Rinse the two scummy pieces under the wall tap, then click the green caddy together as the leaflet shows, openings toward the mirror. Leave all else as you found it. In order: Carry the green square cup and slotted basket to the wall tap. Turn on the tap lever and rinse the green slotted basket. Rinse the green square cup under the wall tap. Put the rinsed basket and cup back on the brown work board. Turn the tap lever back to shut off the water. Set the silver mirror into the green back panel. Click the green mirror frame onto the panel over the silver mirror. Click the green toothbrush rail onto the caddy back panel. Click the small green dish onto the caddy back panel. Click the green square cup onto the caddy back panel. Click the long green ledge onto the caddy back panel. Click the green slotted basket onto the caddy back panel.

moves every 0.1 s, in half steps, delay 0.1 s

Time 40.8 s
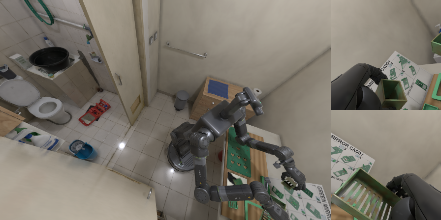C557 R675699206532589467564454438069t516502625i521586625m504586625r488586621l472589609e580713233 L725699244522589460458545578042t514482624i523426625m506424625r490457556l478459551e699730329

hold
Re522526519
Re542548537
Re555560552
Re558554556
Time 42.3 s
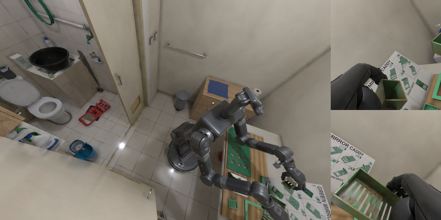C557 R676699206532589467564454439069t516502625i521586625m504586625r488586621l472589609e601730254 L726699244522589460457546578042t514482624i523426625m506424625r490457556l478459551e699730329

L498498504 B497500515
B496500520
B495500525
B493500531
Ri501487499r499495500 B492500536
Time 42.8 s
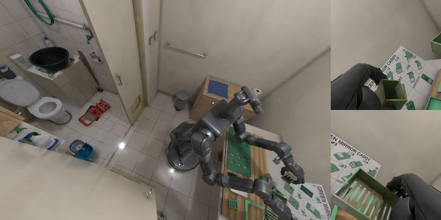C557 R685699214535589470569454444069t516502625i521586625m504586625r488586621l472589609e606730255 L731699255525589462452546575042t514482624i523426625m506424625r490457556l478459551e698730337

B491500541
B491500545
B490500551
B489499556
B488499560
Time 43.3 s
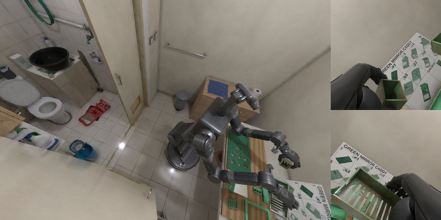C557 R702699231540589476577454456069t516502625i521586625m504586625r487586622l472589609e617730259 L741700280531589467439546565042t514482624i523426625m506424625r490457556l478459551e694730356

B487499563
B486500568
B485500571
B484499574
B484499577
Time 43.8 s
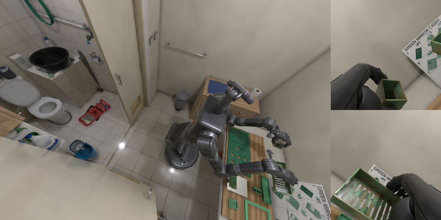C557 R720699262544589487586454477069t516502625i521586625m504586625r487586622l472589609e632730268 L746699319539589476425546548042t514482624i523426625m506424625r490457556l478459551e682730380

B484499580
B483499582
B482499585
B482499586
B482499588
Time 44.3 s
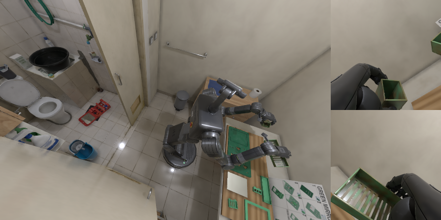C557 R732699303546589500589454503069t516502625i521586625m504586625r487586622l472589609e646730282 L740699365544589488414546524042t514482624i523426625m506424625r490457556l478459551e661730405

B482499589
B481499589
B481498591
B481498589
B482499589
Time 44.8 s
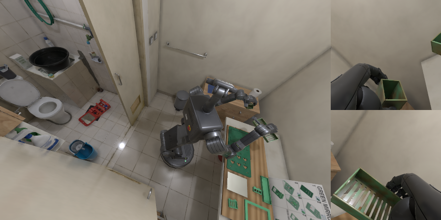C557 R730699350544589515583454532069t516502625i521586625m504586625r487586622l472589609e655730302 L718699411546589503411546495042t514482624i523426625m506424625r490457556l478459551e630730423

B482499589
B482499589
Ri499487499m500493499r501495500 B482499587
B482499587
B482499586
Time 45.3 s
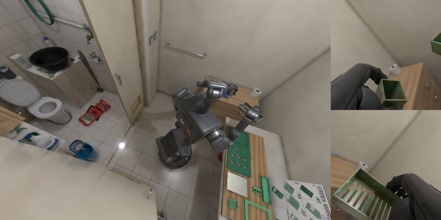C557 R715699393536589528569454556069t516502625i521586625m504586625r487586622l472589609e658730324 L683700447542589517417546467042t514482624i523426625m506424625r490457556l478459551e596730431

B483499581
B483499579
B484499576
B485499574
B486499571
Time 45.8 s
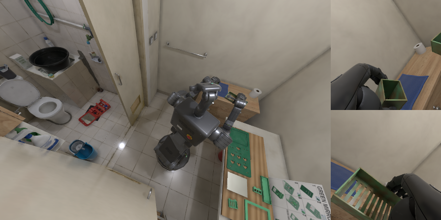C557 R692699422528589536552454572069t516502625i521586625m504586625r487586622l472589609e656730340 L648699466537589527428546447042t514482624i523426625m506424625r490457556l478459551e571730429

B486499567
B487500563
B488500560
B489500555
B489499550
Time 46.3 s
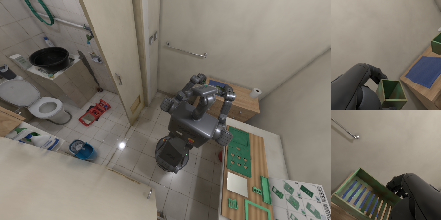C557 R664699445518589542533454583069t516502625i521586625m504586625r487586622l472589609e648730357 L610699476529589536444546431042t514482624i523426625m506424625r490457556l478459551e542730420

B490500545
B492500540
B493500535
B494499531
B495500525
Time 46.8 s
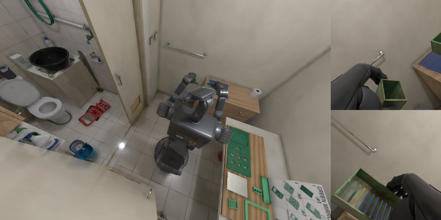C557 R647699453512589544521454586069t516502625i521586625m504586625r487586622l472589609e643730364 L589699477524589539453546424042t514482624i523426625m506424625r490457556l478459551e530730413

B496500519
B497500514
B498500508
B499500504
B500501504
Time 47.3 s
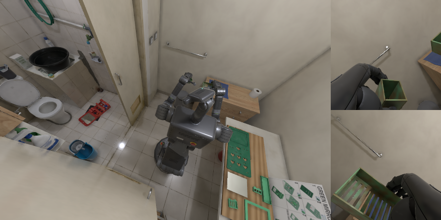C557 R639699456510589545517454587069t516502625i521586625m504586625r487586622l472589609e640730367 L581699477521589540458546422042t514482624i523426625m506424625r490457556l478459551e524730409

B500502510
B500503518
B500503525
B500504531
B500506538
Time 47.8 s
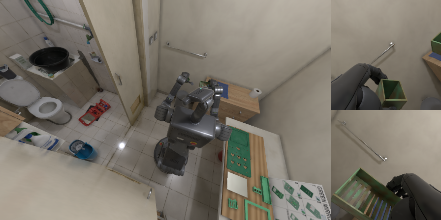C557 R629699462507589546510454588069t516502625i521586625m504586625r487586622l472589609e636730373 L569699478518589542463546419042t514482624i523426625m506424625r490457556l478459551e518730407

B500507544
B500507551
Lt505463488i499519496 B499508557
B499509562
B499510567
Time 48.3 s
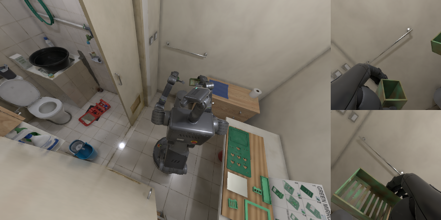C557 R600699473498589546494454589069t516502625i521586625m504586625r487586622l472589609e623730387 L538699478510589544479546413042t516482624i524426625m506425625r490457556l478459551e500730398

B500510570
B499511575
B499512579
B499512582
B499512584
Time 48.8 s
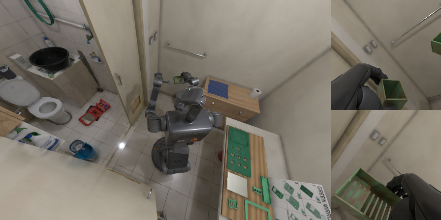C557 R554699479485589544470454583069t516502625i521586625m504586625r487586622l472589609e600730403 L493699467498589546503546411042t516482624i524426625m506425625r490457556l478459551e479730380

Lt502463488 B499513587
B499513587
B499513588
B499513589
B499513589
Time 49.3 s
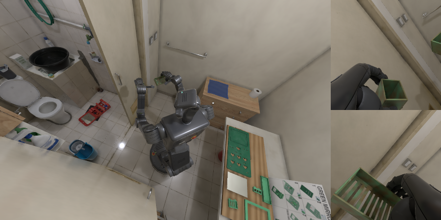C557 R507699472474589538448454572069t516502625i521586625m504586625r487586622l472589609e576730412 L452699444485589543528546416042t516482624i524426625m506425625r490457556l478459551e465730359

B499513587
B499512585
B499512583
B499512581
B499512576
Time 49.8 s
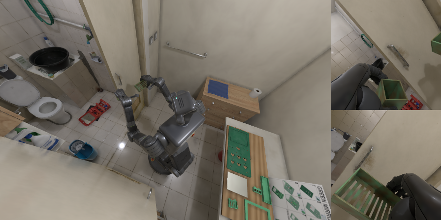C557 R456699447463589527427454550069t516502625i521586625m504586625r487586622l472589609e538730412 L414699401471589536555546430042t516482624i524426625m506425625r490457556l478459551e454730322

B499511572
Lt501463488m500518495 B499510569
B500509565
B500508559
B500508553
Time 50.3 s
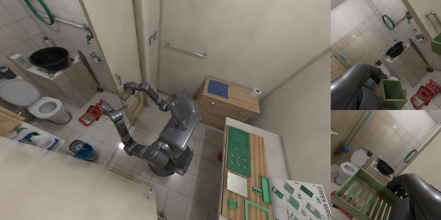C557 R429699421458589518417454532069t516502625i521586625m504586625r487586622l472589609e518730407 L398699368464589528569546444042t514482624i524426625m506424625r490457556l478459551e454730302

B499507547
B500506542
B500505534
B500504528
B500503520
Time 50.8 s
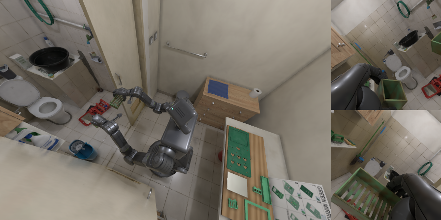C557 R413699400455589511413454519069t516502625i521586625m504586625r487586622l472589609e502730399 L391699341460589522577546456042t514482624i524426625m507424625r490457556l478459551e457730284

B500502514
Lt504463488m499519494
hold
hold
B501500500
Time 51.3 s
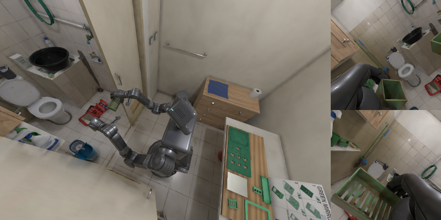C557 R411699396455589510413454516069t516502625i521586625m504586625r487586622l472589609e500730397 L390699338460589521578546458042t514482624i524426625m506424625r490457556l478459551e458730281

B504500500
B509501500
B515502499
B521502499
B527502498
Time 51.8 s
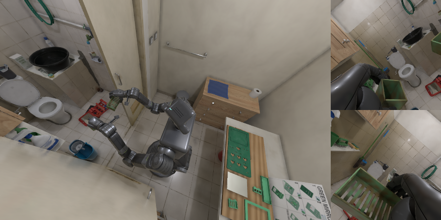C557 R406699398455589510413454517069t516502624i521586625m504586625r487586622l472589609e494730399 L385699339459589521578546458042t514482624i524426625m506424625r490457556l478459551e453730283

B533502498
B537503497
B542504497
Lt505463488 B546504497
B550504497
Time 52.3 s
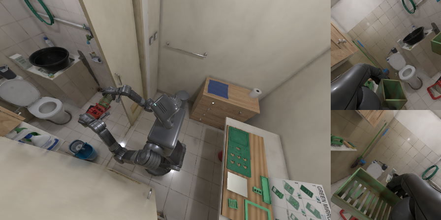C557 R387699404455589510413454517069t516502625i521586625m504586625r487586622l472589609e476730405 L366699346460589522578546457042t515482624i524426625m506424625r490457556l478459551e433730289

B554504496
B556505496
B560505496
B563505496
B564505496
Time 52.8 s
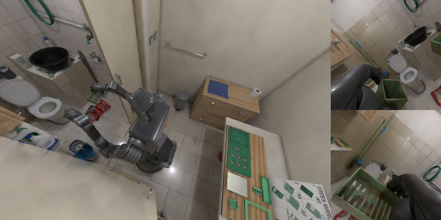C557 R359699414455589511413454519069t516502625i521586625m504586625r487586622l472589609e448730413 L337699356460589522577546456042t516482624i524426625m506425625r490457556l478459551e403730298

B566505496
B566505495
B567505495
B566505495
B566505496
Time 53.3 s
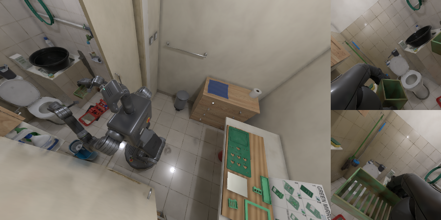C557 R327699427455589512414454520069t516502625i521586625m504586625r487586622l472589609e416730424 L304699369461589523576546454042t516482624i524426625m506425625r490457556l478459551e370730310

B564505496
B562505496
B560505496
B558505496
Lt502463487 B555505496
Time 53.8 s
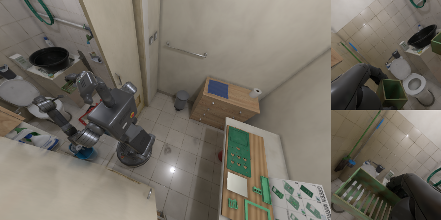C557 R298699438456589512414454521069t516502625i521586625m504586625r487586622l472589609e386730434 L274699381461589523576546453042t516482624i524426625m506425625r490457556l478459551e338730321

B551504496
B547504497
B543503497
B538503497
B533503498
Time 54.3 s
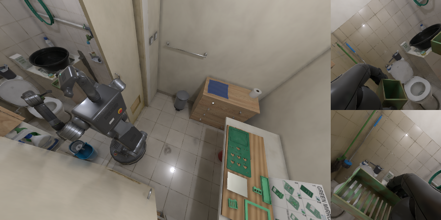C557 R276699447456589513414454522069t516502625i521586625m504586625r487586622l472589609e365730442 L251700390461589524575546452042t516482624i524426625m506424625r490457556l478459551e315730329

B529503498
B523502498
B517501499
B512501500
hold
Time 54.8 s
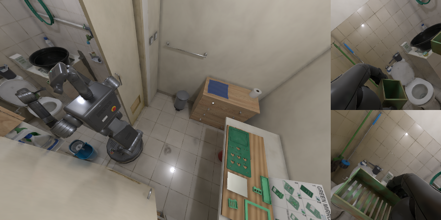C557 R266699452456589513414454523069t516502625i521586625m504586625r487586622l472589609e354730446 L240700394461589524575546452042t516482624i524426625m506424625r490457556l478459551e304730333

B504500498
B508499494
B518499489
B527499484
B534499480
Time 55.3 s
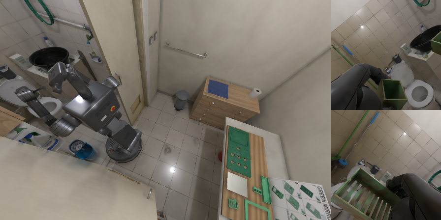C557 R264699457456588515415453525069t516502625i521586625m504586625r487586622l472589609e351730450 L237699401461589525573546450042t516482624i524426625m506425625r490457556l478459551e297730339

B541499476
B548499472
B554498468
B557497466
B560497464
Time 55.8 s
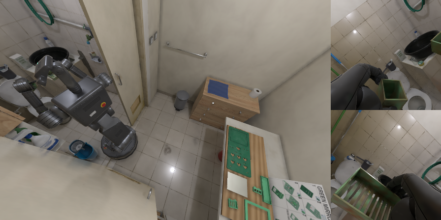C557 R250699481458589519418454534069t516502624i521586625m504586625r487586622l472589609e337730465 L218699428465589529568546443042t516482624i524426625m506425625r490457556l478459551e273730359

B561497463
B562497463
B561497463
B560497464
B556497466
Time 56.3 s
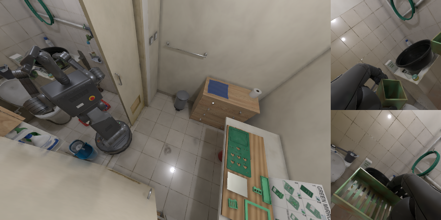C557 R239699511460589524423454544069t516502624i521586625m504586625r487586622l472589609e325730481 L201700462469589533560546435042t516482624i524426625m506424625r490457556l478459551e250730383

B553498469
B547498472
B541498476
B534499480
B526500484
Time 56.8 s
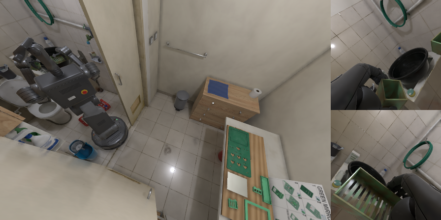C557 R233700537463589528428454551069t516502624i521586625m504586625r487586622l472589609e315730499 L189700492472589536553546429042t516482624i524426625m506424625r490457556l478459551e229730410

B517500489
Lt501463488 B509499494
B504500495
B504503486
B507506472
